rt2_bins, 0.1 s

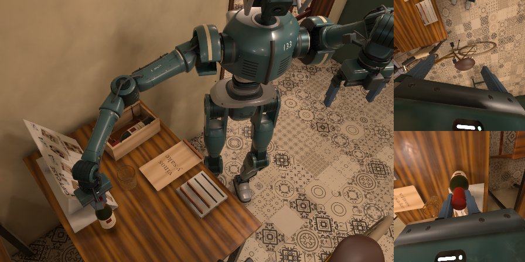R 436 -649 964, 1 0 -100, 53 -85 1, 27. L 475 78 1420, 0 0 -100, 0 100 0, 110. Base. Camera 977 -437 2025, -60 13 -79, 17 98 4

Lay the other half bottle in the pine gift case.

0 128 129 139 128 128 127 255 128 128 128 128 128 128 0 128 128 128
